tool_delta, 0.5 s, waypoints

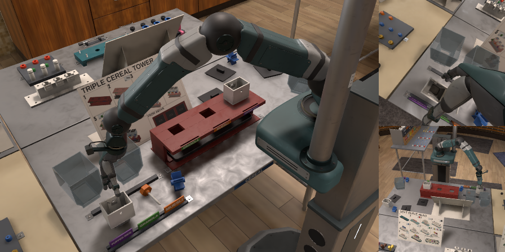R -266 851 691, 10 82 -57, -49 54 69, 96, tips 15 -11 124, 21 102 125, 4 104 125. Base. Camera 1811, -3 66 75, 100 4 0

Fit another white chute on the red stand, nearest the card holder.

R481550574500501500500t500501500i500502500m500500500 B500500500
